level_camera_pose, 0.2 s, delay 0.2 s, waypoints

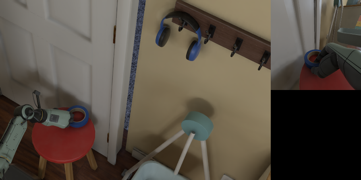R -184 1771 1099, 20 82 54, 96 -5 -28, 2, tips 20 40 148, 21 70 150, 8 53 83, -13 49 74. Camera 2243, 7 81 58, 100 -8 0
R454943525520582554596495472002t500500500i500500500m500500500r500500500

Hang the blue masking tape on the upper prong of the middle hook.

R454942525521581554596495472000t501511497i501491497m500500497r500500498
